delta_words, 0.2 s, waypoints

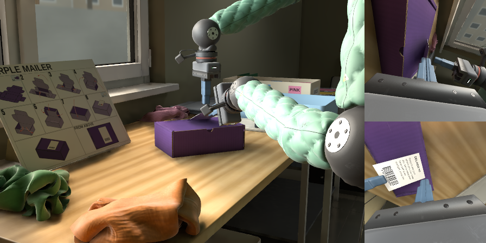R 75 200 1365, 0 100 0, -38 0 92, 0. L 89 218 1252, -35 37 86, -14 -93 34, 0. Base. Camera 338, 0 19 98, 100 0 0

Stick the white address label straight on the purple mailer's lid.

R left 21 down 25 near 22 tipleft 1 L right 2 down 17 near 5 tipnear 1 B500500500
